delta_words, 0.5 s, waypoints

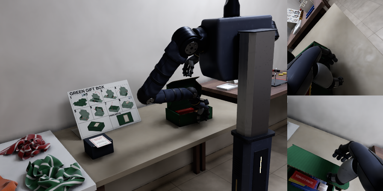R 267 373 1682, -19 96 -19, -43 10 90, 46, tips 15 17 124, 21 77 125, 4 78 125, -13 78 122, -27 80 109. L 319 620 1486, -7 99 8, -80 0 -61, 45, tips 15 -17 124, 21 -77 125, 4 -77 125, -13 -77 122, -27 -79 109. Base. Camera 658, -2 28 96, 100 7 0

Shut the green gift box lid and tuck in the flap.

R right 5 down 53 near 9 tipaway 0 close 18t500516498i499492500m500496499r500497500l500495500 L right 0t500501500m500499500r500500500l500500500 B500500500
